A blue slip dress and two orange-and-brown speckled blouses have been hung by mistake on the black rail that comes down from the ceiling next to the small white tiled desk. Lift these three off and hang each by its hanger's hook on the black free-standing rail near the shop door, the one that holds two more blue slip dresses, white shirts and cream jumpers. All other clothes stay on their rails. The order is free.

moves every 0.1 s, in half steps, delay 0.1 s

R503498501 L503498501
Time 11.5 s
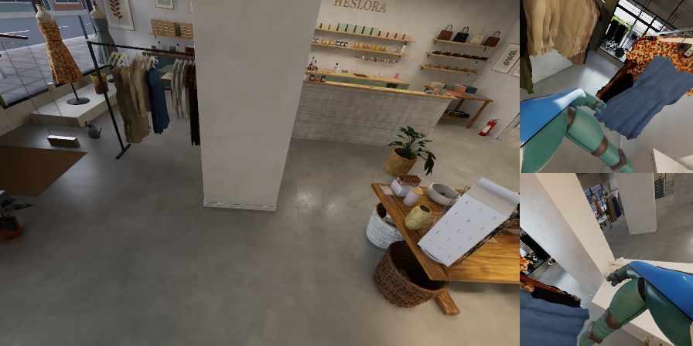C537 R732636000422549461472528592096t515488623i521606624m504606625e817662020 L719642000464542583582472549096t515512623i521394624m504394625e790688000

R503496501 L503494501
R504490502e500492500 L503488501e498492501
R504480502e500482500 L504480502e500482500
R504472502e498472501 L504472502e502474499
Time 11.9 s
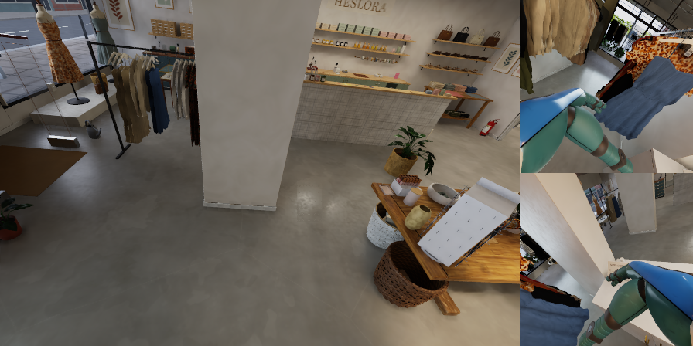C537 R732634000422549461472528592096t515488623i521606624m504606625e817660020 L719640000465542583582472549096t515512623i521394624m504394625e790686000

R504464500e498466501 L506462501e500466500
R504456500e499460498 L504454500e498460501
R503448501e498454497 L503448501e494454506
R504444502e497452495 L503446501e493452507
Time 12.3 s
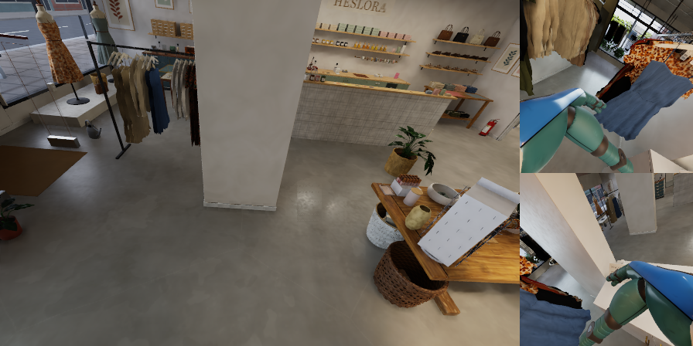C537 R732627000422549461472528592096t515488623i521606624m504606625e817654020 L719633000465542583582472549096t515512623i521394624m504394625e790680000

R504452502e499456498 L504452502e495456503
R503454501e499458498 L504454502e497458502
R503458501e498460501 L504456502e500460500
R503458501e498458501 L503456501e500458500
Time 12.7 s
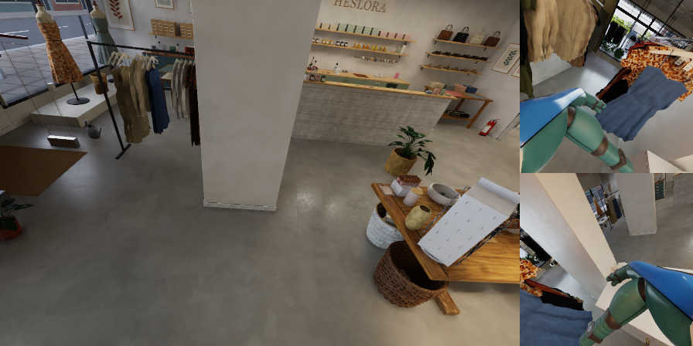C537 R732616000422549461472528592096t515488623i521606624m504606625e817642019 L719622000465542583582472549096t515512623i521394624m504394625e789668000

R503456501e500456500 L503454501e500458500
R504452502e499456498 L503452501e498456501
R504454502e500458500 L503454501e498458501
R503454501e497458499 L504454502e498458501
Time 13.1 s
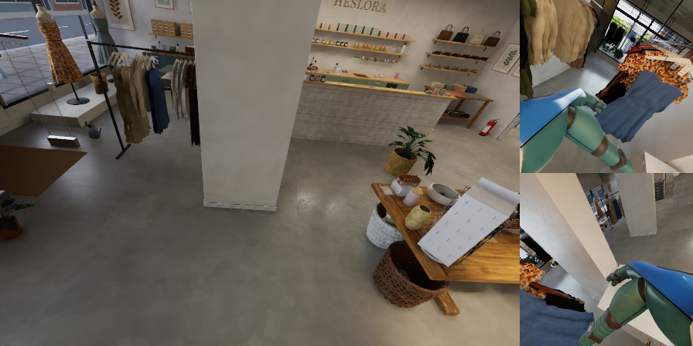C537 R732608000422549461472528592096t515488623i521606624m504606625e817636019 L719614000465542583582472549096t515512623i521394624m504394625e789662000

R503456501e498458501 L504456502e500458500
R503458501e501458502 L503456501e502458499
R504456502e500458500 L503456501e500458500
R506456501e500458500 L506456501e498458501
